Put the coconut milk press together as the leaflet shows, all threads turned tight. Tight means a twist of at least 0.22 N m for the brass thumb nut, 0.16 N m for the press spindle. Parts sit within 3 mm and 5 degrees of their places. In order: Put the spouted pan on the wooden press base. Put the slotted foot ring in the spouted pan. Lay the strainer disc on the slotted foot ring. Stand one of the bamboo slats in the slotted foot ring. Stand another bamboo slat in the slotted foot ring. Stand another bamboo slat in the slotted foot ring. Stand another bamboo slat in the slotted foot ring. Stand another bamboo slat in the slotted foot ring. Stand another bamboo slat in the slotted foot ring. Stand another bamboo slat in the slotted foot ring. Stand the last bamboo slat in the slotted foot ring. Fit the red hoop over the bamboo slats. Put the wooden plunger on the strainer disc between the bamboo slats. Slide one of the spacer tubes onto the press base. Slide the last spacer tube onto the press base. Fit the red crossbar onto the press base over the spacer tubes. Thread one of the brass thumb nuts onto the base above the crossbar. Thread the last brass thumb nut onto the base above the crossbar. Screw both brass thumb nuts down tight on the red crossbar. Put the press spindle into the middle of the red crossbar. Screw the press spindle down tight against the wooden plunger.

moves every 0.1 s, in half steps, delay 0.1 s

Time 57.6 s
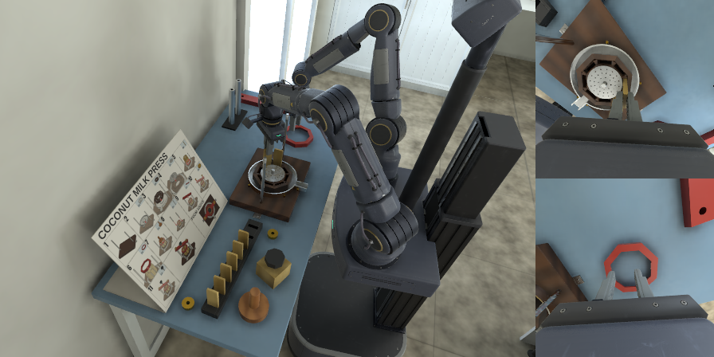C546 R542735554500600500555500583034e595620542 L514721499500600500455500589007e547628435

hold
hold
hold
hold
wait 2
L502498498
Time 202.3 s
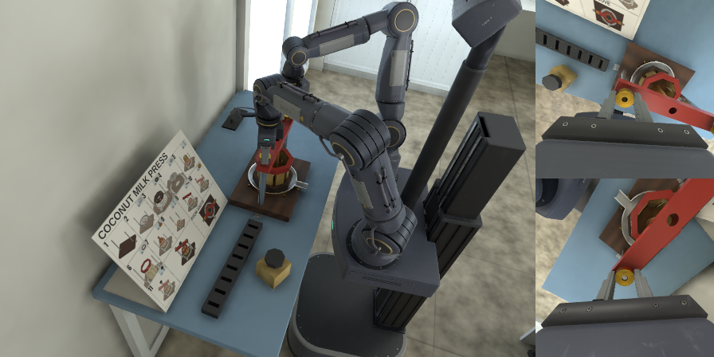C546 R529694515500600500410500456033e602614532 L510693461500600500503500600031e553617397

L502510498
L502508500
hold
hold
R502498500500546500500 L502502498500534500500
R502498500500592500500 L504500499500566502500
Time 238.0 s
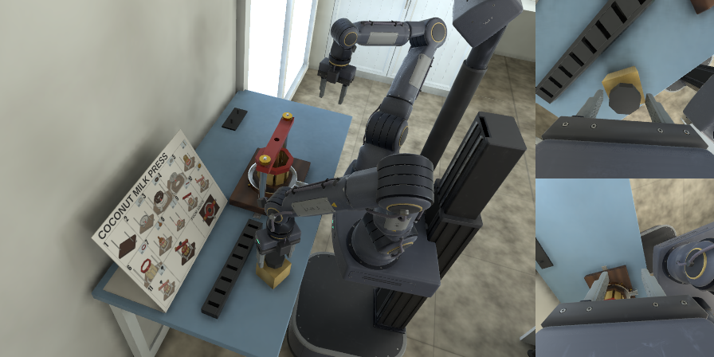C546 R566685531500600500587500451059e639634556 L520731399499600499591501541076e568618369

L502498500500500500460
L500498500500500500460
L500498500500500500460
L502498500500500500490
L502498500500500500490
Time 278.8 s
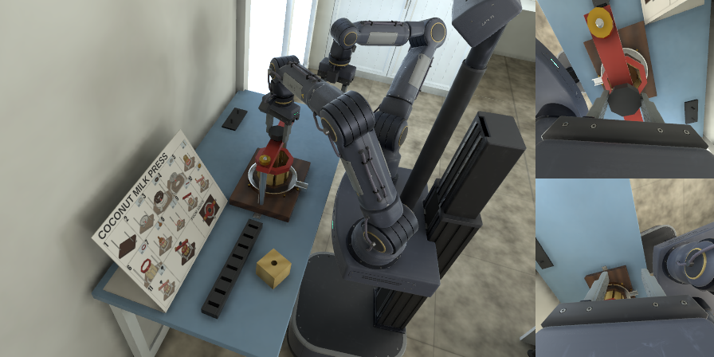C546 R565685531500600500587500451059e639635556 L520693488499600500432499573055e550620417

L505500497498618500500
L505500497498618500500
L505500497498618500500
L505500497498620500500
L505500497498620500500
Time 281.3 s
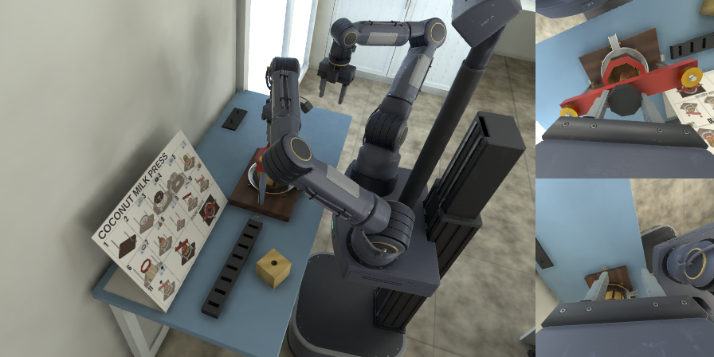C546 R565685531500600500587500451059e639635556 L520694488500600500430500428055e521646410

hold
hold
L502498498500500500500
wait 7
L502498498500500500513
hold
hold
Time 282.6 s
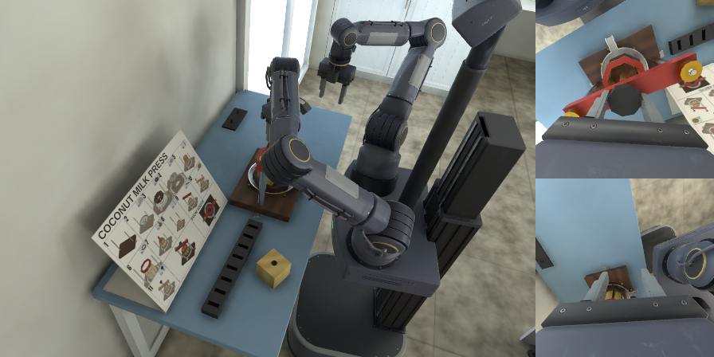C546 R566685531500600500587500451059e639635556 L520694488500600500426500433055e520647411

hold
hold
hold
L503476496500502500500
L503454494
L504442487500492500500
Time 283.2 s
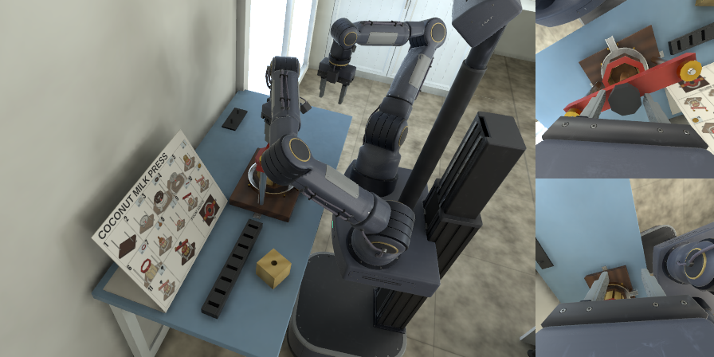C546 R565685531500600500587500451059e639635556 L520692488500600500426500433068e521646411

L504444474500480500503
L508458455500462500500
L509472435500446500505
L508476424500436500500
L509478420500434500500
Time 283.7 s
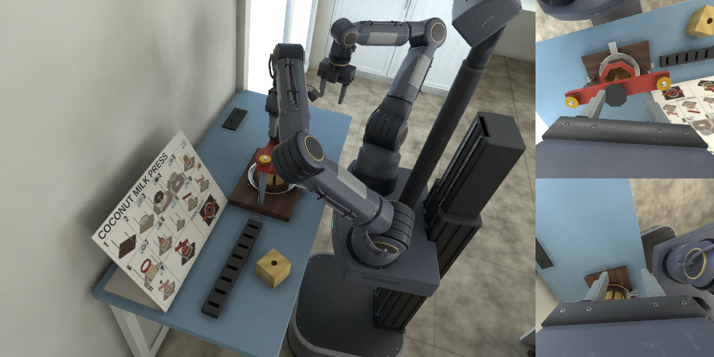C546 R566685531500600500587500451059e639635556 L521680479500600500446500416073e527638403

L509478420500432500500
L509478420498432500504
L509476420498432500500
L511476421500432500500
L510478425500436500500
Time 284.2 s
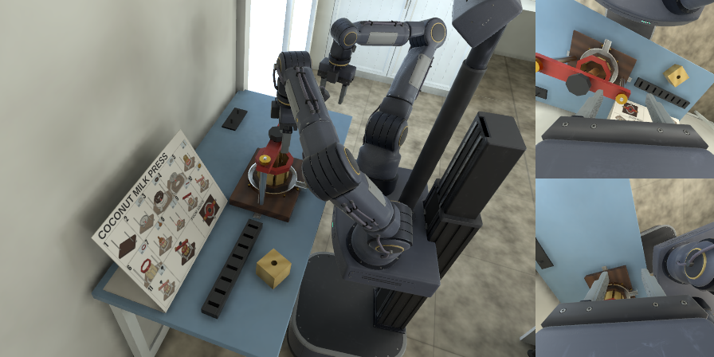C546 R566685531500600500587500451059e639635556 L523674458500600500507500400077e541627383

L509480431500442500503
L507484446500454500500
L507488461500466500500
L503494480498482500500
L501498492
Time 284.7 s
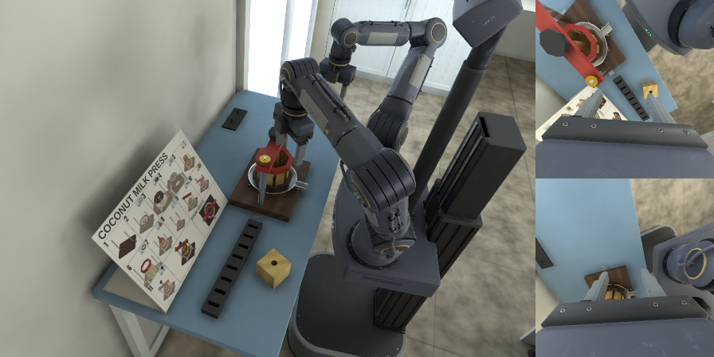C546 R566685531500600500587500451059e639635556 L525669442500600500553500415080e561620373

hold
hold
hold
hold
hold
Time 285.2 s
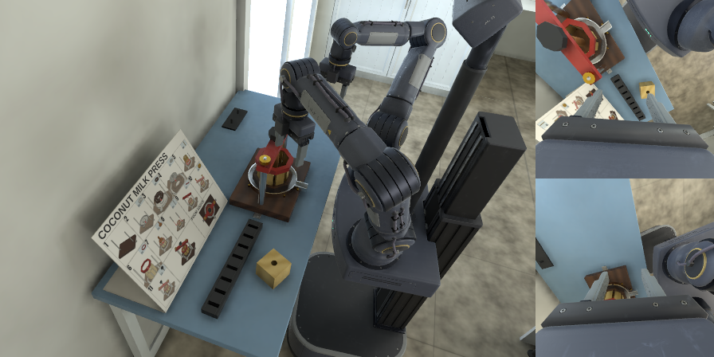C546 R566685531500600500587500451059e639635556 L525669441500600499555499417080e561620373

hold
hold
hold
hold
hold
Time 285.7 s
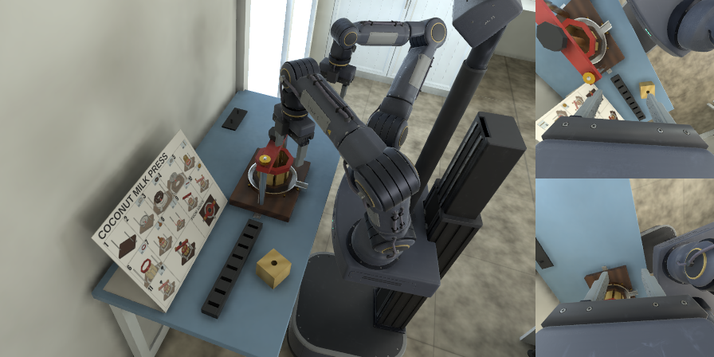C546 R566685531500600500587500451059e639635556 L525669441500600499555499417080e561620373

done
